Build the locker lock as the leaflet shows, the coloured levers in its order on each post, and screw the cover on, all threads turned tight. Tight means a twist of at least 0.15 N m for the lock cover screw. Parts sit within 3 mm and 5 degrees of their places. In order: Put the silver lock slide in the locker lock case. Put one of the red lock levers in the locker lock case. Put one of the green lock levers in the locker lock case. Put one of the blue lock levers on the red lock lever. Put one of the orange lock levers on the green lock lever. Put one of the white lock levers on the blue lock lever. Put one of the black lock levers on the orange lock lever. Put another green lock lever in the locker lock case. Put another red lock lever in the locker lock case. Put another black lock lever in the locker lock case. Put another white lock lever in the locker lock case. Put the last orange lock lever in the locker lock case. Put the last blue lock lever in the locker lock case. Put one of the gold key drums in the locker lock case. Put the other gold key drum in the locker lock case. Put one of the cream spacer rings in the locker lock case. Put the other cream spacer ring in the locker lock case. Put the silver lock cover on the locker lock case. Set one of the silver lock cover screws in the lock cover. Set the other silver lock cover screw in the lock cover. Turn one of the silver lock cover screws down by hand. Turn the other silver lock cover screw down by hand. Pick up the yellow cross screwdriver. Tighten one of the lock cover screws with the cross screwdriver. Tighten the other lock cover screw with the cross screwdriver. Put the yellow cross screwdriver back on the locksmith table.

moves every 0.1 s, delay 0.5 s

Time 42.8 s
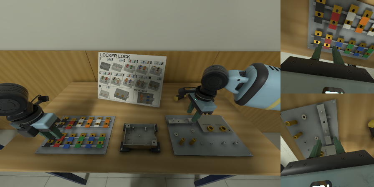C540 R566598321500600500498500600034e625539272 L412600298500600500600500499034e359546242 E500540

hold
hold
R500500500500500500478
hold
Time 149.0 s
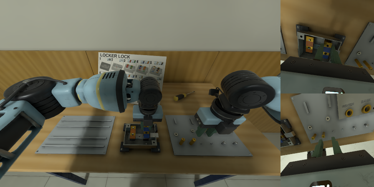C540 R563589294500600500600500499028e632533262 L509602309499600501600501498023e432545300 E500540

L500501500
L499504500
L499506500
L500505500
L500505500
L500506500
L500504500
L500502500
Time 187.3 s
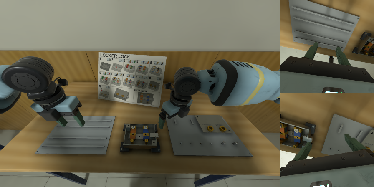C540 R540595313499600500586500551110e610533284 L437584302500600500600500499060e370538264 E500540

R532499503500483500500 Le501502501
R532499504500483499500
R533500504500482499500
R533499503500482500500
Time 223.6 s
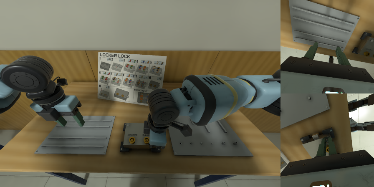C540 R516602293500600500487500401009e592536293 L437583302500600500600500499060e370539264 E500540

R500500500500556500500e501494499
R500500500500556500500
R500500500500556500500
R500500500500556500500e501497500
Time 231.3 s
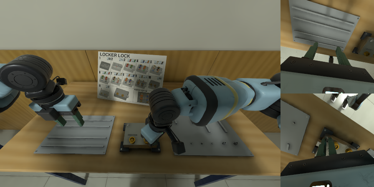C540 R517601293500600500417500444009e593539293 L437582302500600500600500499060e370538264 E500540

R500500500501556500500e499497500
R500500500500556500500
R500501500500556500500e499497500
R500501500500556501500
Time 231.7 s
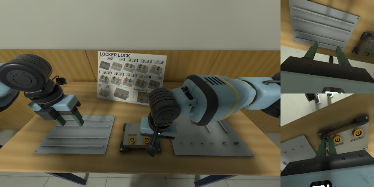C540 R517600293500600500403500525009e593538293 L437582302500600500600500499060e370538264 E500540

R500501500500556501500e500495499
R500501500500555500500
R500501500500556500500
R500501500500555500500
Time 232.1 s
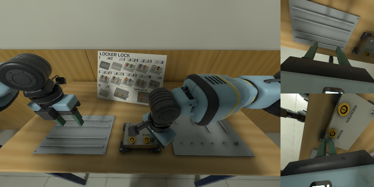C540 R517600293500600500463500593009e593536293 L437581302500600500600500499060e370538264 E500540

R500501500500555500500e500496500
R500501500500556501500
R500501500500555501500
R500501500500555501500e500496500
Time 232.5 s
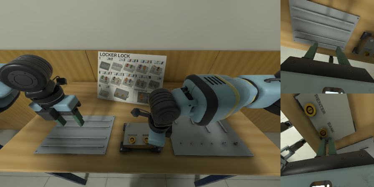C540 R517601293500600501535499594009e593536293 L437582302500600500600500499060e370538264 E500540

R500501500500556500500
R500501500500555500500
R500501500500555501500
R500501500500555501500e500495500
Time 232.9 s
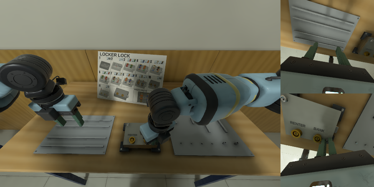C540 R517601293500600501593499536009e592534293 L437582302500600500600500499060e370538264 E500540

R500501500500556500500
R500501500500544500500
R500501500500521500500
hold
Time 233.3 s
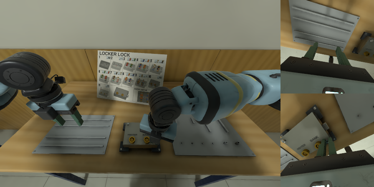C540 R517599293500600501589500455009e592532293 L437581301500600500600500499060e370538264 E500540

hold
R500501500500499500510
R500501500500499500504
R500499500500496500500
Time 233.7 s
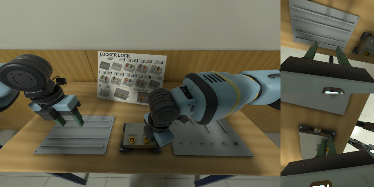C540 R517601293500600501530500404009e592532293 L437582302500600500600500499060e370538264 E500540

R500495500500477500500
R500490501500456500500e502497499
R500492500500446500500e501498500
R500496500500444500500e501501501
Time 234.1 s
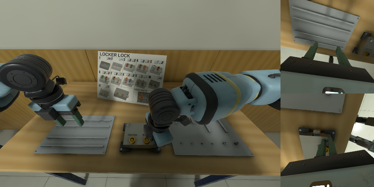C540 R517601293500600500528500404018e592532293 L437582302500600500600500499060e370538264 E500540

R500499500500444500500e501504500
R500499500500445500500
R500500500500445499500
R500500500500444499500e499504501
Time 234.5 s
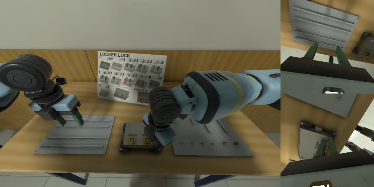C540 R517599293500600501567500426013e592532293 L437582302500600500600500499060e370538264 E500540

R500500500500444500500
R500500500500445500500e500502500
R500500500500445499500
R500500500500445499500
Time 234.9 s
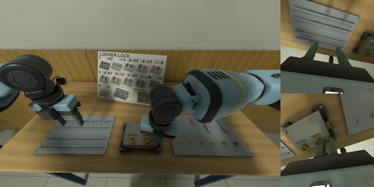C540 R517598293500600501600500501013e593534293 L437582302500600500600500499060e370538264 E500540

R500500500500444500500e500502500
R500500501500444500500
R500499500500444500500
R500500500500444500500
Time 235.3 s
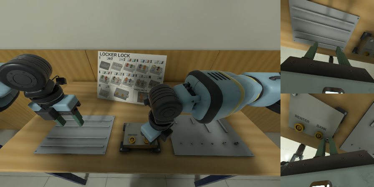C540 R517598293500600501566500575013e593535293 L437582302500600500600500499060e370538264 E500540

R500500500500445500500e500501500
R500500500500444499500
R500500500501444500500
R500500500500445500500
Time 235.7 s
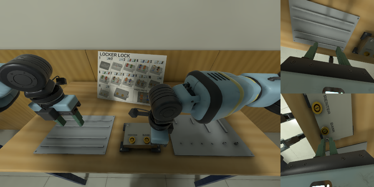C540 R517598293500600500488500599013e593537293 L437582302500600500600500499060e370538264 E500540

R500500500500445500500e500501500
R499500500500444500500
R500500500500444500500
R500500500500445500500e500501500
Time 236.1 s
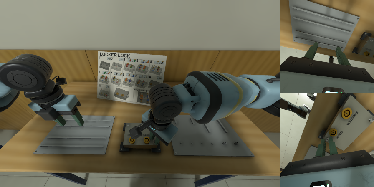C540 R517597293500600500424500565013e593537293 L437582302500600500600500499060e370538264 E500540

R500501500500444500500
R500503500501444500500
R500505500501445500500
R500506500500449499500e498503501
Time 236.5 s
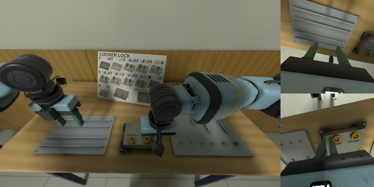C540 R517598293500600500401500487013e593539293 L437582302500600500600500499060e370538264 E500540

R500506500500467499500e498501501
R500504500500488500500
R500502500
R500501500500500500487
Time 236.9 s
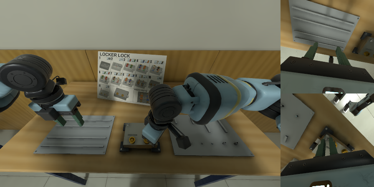C540 R516598293500600500444500417013e593541293 L437582302500600500600500499060e370538264 E500540

hold
hold
hold
R500500500500505500500
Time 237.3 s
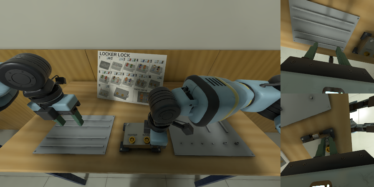C540 R517600293500600501490501400013e593541293 L437581302500600500600500499060e370538264 E500540

R500500500500524500500
R500500500500544501500
R500500500500553501500e502497499
R500500500500555500500
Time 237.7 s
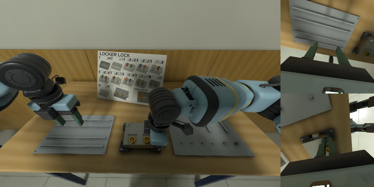C540 R517600293500600501491501400009e593541293 L437581302500600500600500499060e370538264 E500540

R500500500500555500500
R500500500500556500500
R500500500500555500500e501496500
R500500500500555501500
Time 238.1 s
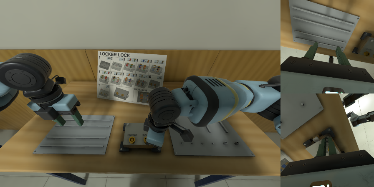C540 R517600293500600501457501410009e593542293 L437581302500600500600500499060e370538264 E500540

R500500500500556501500
R500500500500556500500
R500500500500556500500e500496500
R499500500500555501500
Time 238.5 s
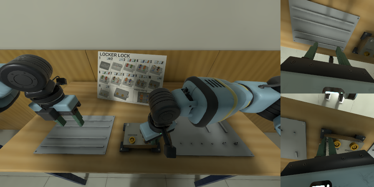C540 R517601293500600501404501472009e593542293 L437582302500600500600500499060e370538264 E500540

R499500500500556501500
R499500500500556501500e500499500
R499500500500555500500
R499500500500555500500
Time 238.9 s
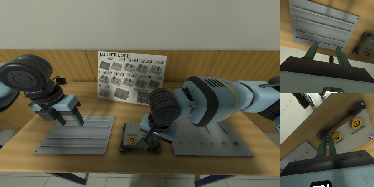C540 R517601293500600501415500552009e593542293 L437582302500600500600500499060e370538264 E500540

R499500500500555501500e499499500
R499500500500556501500
R499500501500556501500e502496499
R499500501500555501500
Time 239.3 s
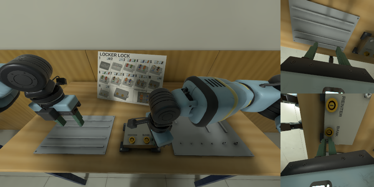C540 R517601293500600501482499598009e593540293 L437582302500600500600500499060e370538264 E500540

R499501501500555501500
R499501501500556501500
R500501501500556500500e500497500
R500501501500556500500
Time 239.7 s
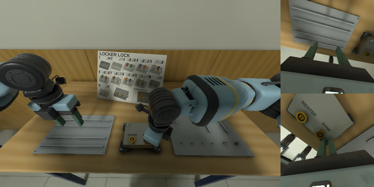C540 R517600293501600500561499579009e593539293 L437581302500600500600500499060e370538264 E500540

R500501501501556500500
R500501501501556500500e500497500
R500501501500555500500
R500501501500551500500
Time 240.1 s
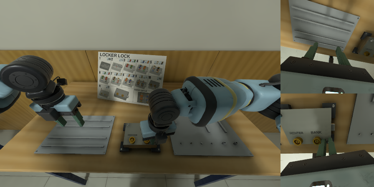C540 R517601293500600500600500508009e593540294 L437583302500600500600500499060e370539264 E500540

R500501501500532500500
R500501500501512500500
hold
R500501500500500500500
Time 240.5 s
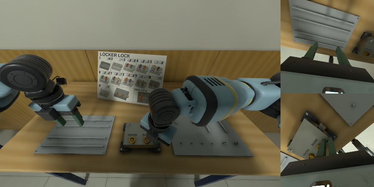C540 R517601293500600500564500423009e593538293 L437582302500600500600500499060e370538264 E500540

R500501500500500500510
R500501500500500500503
R500500500500496500500
R500495500500476500500e502494499
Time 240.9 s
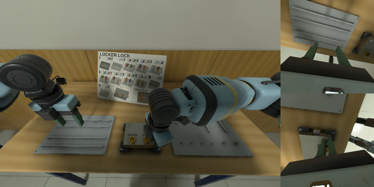C540 R517601293500600500530500405009e593538293 L437582302500600500600500499060e370538264 E500540

R500490500500455500500
R500491500500446500500
R500497500499445500500
R500499500500445500500
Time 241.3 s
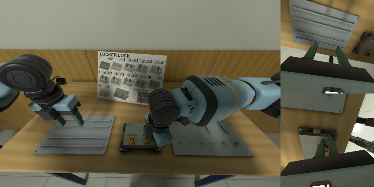C540 R517601293500600501530500404012e593538293 L437582302500600500600500499060e370538264 E500540

R500499500500444499500e500501501
R500500500500445499500
R500500500500445500500e499502500
R500499501500444500500
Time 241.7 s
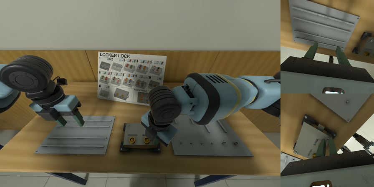C540 R517599293500600501576500435012e593538293 L437583302500600500600500499060e370539264 E500540

R500500500500444500500
R500501500500445500500e500502500
R500500500500445499500
R500500500500445499500
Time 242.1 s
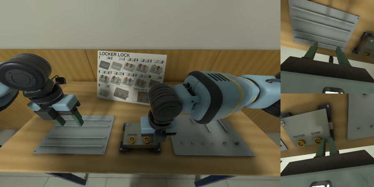C540 R517597293500600500599500513012e593537293 L437581301500600500600500499060e370538264 E500540

R500500500500445500500e500501500
R500500500500444500500
R500499500500444500500
R500500500500444500500e500501500
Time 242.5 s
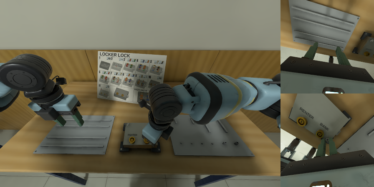C540 R517598293500600500557500582012e593539293 L437582302500600500600500499060e370538264 E500540

R500500500501445500500
R500500500501444500500
R500500500500445500500
R500500500500445499500e501499500
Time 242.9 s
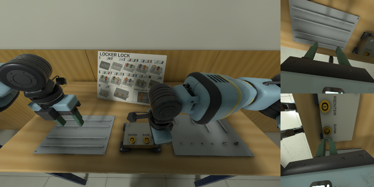C540 R517597293500600500477500597012e593540293 L437582302500600500600500499060e370538264 E500540

R500500500500445499500
R500500500500444500500
R500501500500445500500
R500501500500445500500e501500500
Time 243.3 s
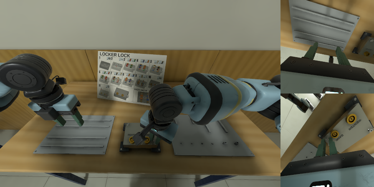C540 R517597293500600501407500538012e593542293 L437582302500600500600500499060e370538264 E500540

R500503500500444500500
R500505500500445500500
R500506500500449500500
R500505500500468500500
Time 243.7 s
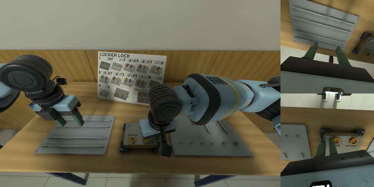C540 R517598293500600500406500466012e593543294 L437582302500600500600500499060e370538264 E500540

R500504500500489500500
hold
R500501500500500500488
hold
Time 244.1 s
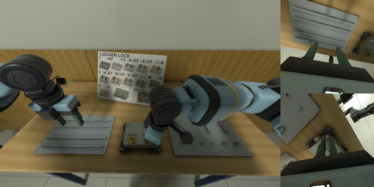C540 R517599293500600500462500407012e593544293 L437582302500600500600500499060e370538264 E500540

hold
hold
R500500500500504500500
R500501500500523500500e500496500
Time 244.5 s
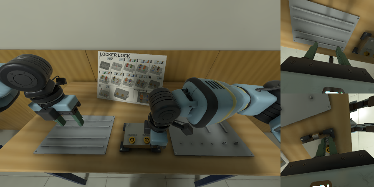C540 R517601293500600500490500400012e593545293 L437582302500600500600500499060e370538264 E500540

R500501500500544500500
R500501500500554500500
R500501500500556500500
R500501500500556500500e501499500
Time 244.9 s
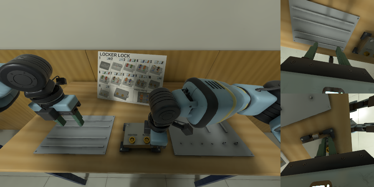C540 R517601293500600500490500400009e593545293 L437582302500600500600500499060e370538264 E500540

R500501500500555500500
R500501500500555500500
R500501500500555500500e501499500
R500501500500556501500
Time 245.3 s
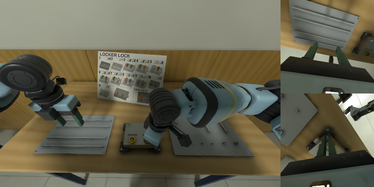C540 R517601293500600500440500420009e593545293 L437582302500600500600500499060e370538264 E500540

R500501500500556501500
R499501500500556500500e499500501
R499501500500555500500
R499501500500555500500
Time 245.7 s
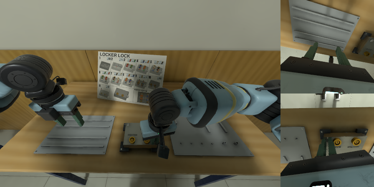C540 R517601293500600500400500491009e593545294 L437582302500600500600500499060e370538264 E500540

R499501500500556501500e499499500
R499501500500556501500
R499501500500555501500
R499501500500555501500e499500500
